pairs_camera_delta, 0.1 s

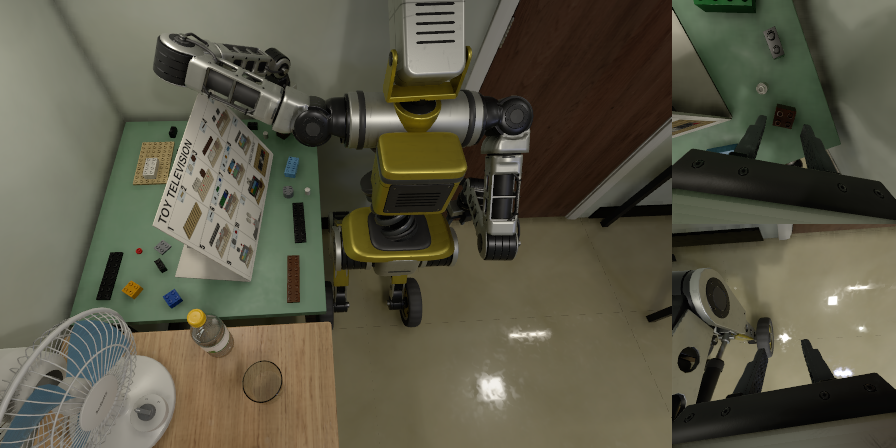R 425 -5 1367, -4 51 86, 97 -19 16, 48. L -167 -314 1179, -4 51 86, 56 -70 44, 48. Base. Camera 1677, 4 -51 -86

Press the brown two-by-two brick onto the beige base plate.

L: position x=+0 y=+10 z=+15 | base forward=+0 left=+0 turn_left=+0.0
